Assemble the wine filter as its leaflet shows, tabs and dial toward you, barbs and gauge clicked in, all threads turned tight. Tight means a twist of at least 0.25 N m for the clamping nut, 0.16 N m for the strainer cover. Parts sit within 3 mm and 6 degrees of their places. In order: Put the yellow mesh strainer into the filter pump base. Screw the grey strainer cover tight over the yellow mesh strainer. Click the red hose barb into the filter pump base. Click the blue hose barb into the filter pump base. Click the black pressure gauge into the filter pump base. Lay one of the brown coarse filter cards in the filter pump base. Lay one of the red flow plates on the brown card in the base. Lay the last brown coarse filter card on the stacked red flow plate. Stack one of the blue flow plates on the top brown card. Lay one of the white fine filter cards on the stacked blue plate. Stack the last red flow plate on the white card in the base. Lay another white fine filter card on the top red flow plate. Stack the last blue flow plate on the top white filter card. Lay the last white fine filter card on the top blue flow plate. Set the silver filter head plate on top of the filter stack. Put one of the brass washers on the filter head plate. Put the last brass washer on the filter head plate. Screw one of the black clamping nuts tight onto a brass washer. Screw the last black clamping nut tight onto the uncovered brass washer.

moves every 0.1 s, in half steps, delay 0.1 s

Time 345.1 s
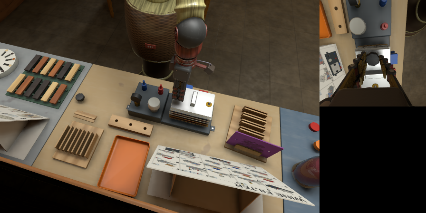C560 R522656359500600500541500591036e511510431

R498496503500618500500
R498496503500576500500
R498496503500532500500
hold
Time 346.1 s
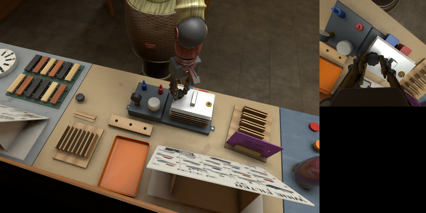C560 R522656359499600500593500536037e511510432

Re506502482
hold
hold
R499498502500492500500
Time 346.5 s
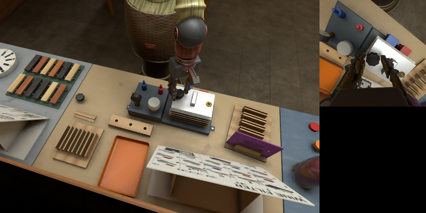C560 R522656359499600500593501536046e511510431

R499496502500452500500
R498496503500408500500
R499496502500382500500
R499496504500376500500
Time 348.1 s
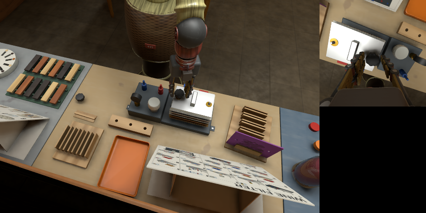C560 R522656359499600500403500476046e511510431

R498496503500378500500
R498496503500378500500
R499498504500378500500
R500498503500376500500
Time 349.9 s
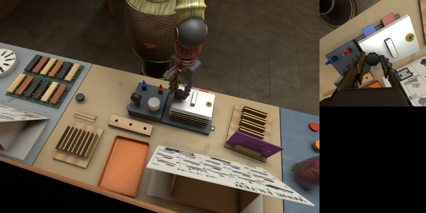C560 R522656359499600501575501434038e511510431

Re502498487
hold
hold
hold
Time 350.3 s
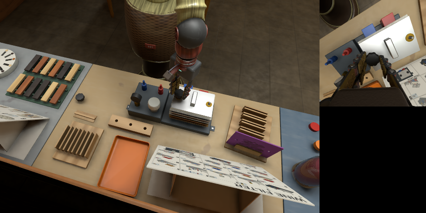C560 R522656359499600501575501434036e511510431

R498498503500508500500
R498498503500548500500
R498498503500592500500
R498498503500618500500
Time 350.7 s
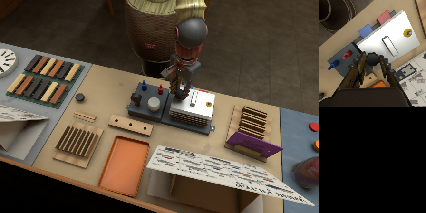C560 R522656359499600501559501419036e511510431

R498498503500624500500
R498498503500624500500
R498498503500622500500
R498498503500622500500
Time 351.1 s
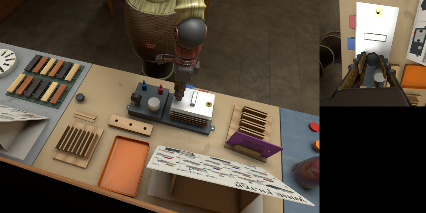C560 R522656359500600501477501403036e511510431

R498498503500624500500
R498498503500624500500
R498498503500624500500
R499498504500622500500
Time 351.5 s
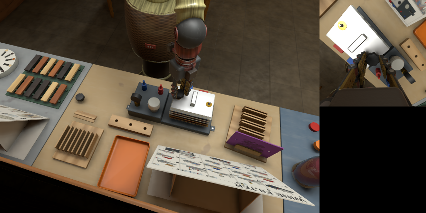C560 R522656359500600501411500454036e511510431

R500498503500622500500
R500498503500624500500
R500498503500624500500
R499498502500624500500
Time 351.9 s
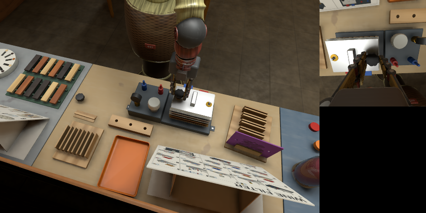C560 R522656359499600500407499538036e511510431

R499498502500622500500
R499498502500622500500
R499498502500624500500
R499498502500624500500
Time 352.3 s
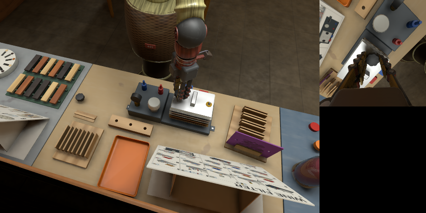C560 R522656359499600500468499595036e511510431

R499498502500624500500
R499498502500622500500
R499498502500622500500
R499498502500622500500
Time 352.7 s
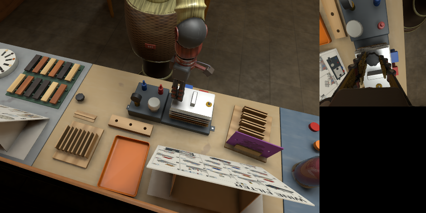C560 R522656359499600501551500586036e511510431

R499498502500616500500
R499498502500576500500
R497498500500532500500
hold
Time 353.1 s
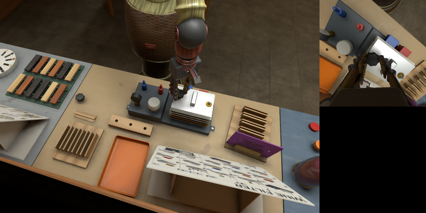C560 R522656359499600501593501537036e511510431

hold
R497498500500500500510
hold
hold
hold
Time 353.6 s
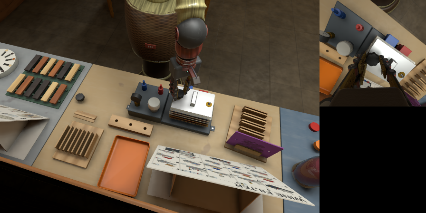C560 R522656359499600501593501536037e511510431

hold
hold
R499494504498490499500
R499494504498452499500
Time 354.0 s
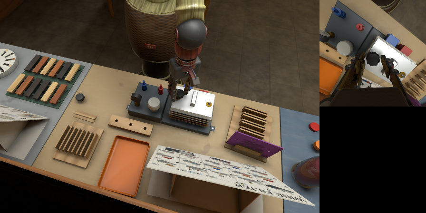C560 R522656359499600501593501536046e511510431

R498496503500410500500
R499498502500384500500
R499498502500378500500
R499496502500378500500
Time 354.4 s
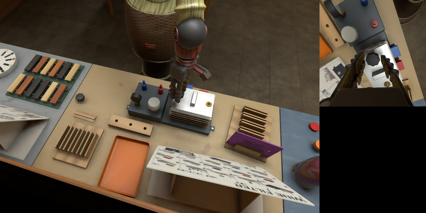C560 R522656359499600500554500584046e511510431

R498496503500380500500
R499496504500380500500
R498496503500380500500
R499496502500378500500
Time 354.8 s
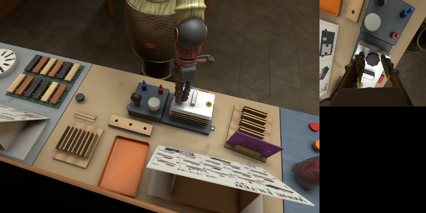C560 R522656359499600501473499596046e511510431

R499498502500378500500
R498498503500378500500
R498496503500380500500
R498496503500380500500
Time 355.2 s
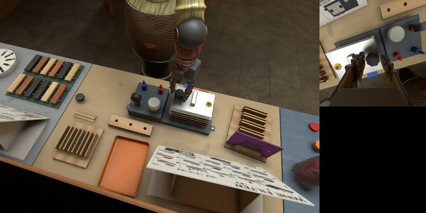C560 R522656359499600501409499542046e511510431

R499496502500380500500
R499496502500378500500
R499496502500378500500
R499496502500380500500
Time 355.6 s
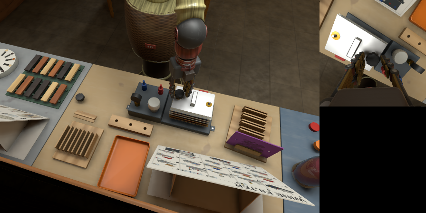C560 R522656359499600501408500460046e511510431

R499496502500380500500
R498496503500380500500
R498498503500378500500
R499496502500378500500
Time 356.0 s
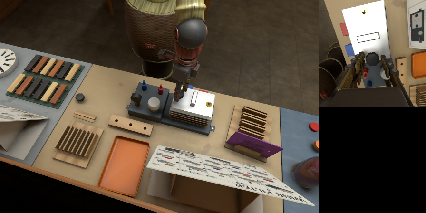C560 R522656359499600501469501405046e511510431

R499496502498378499500
R499496502498380499500
R498498503500388500500
R500496503500426500500
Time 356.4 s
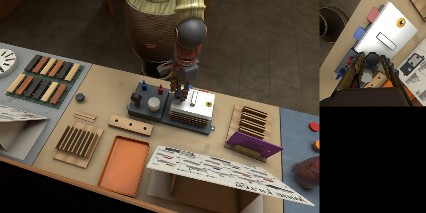C560 R522656359499600500551501414046e511510431

R500496503
hold
R498496503500500500500
hold
hold
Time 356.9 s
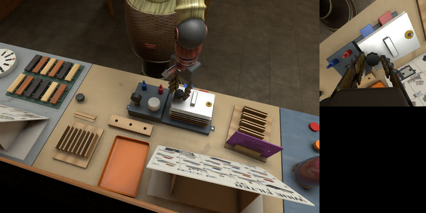C560 R522656359499600501569501428046e511510431

R499496502500500500460
R499496502500500500460
R499496502500500500460
hold
R498498503500500500460
R499498502498502499463
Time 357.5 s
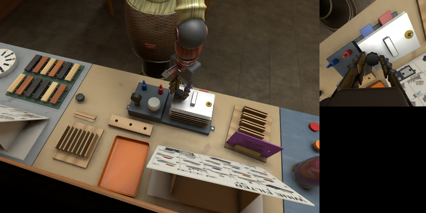C560 R522656359499600501569501428037e511510431

hold
hold
hold
hold
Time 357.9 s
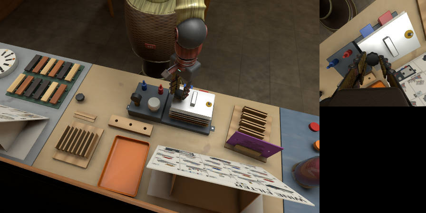C560 R522656359499600501569501427036e511510431

R499498502500506500500
R499498502500546500500
R499498502500590500500
R499498502500616500500
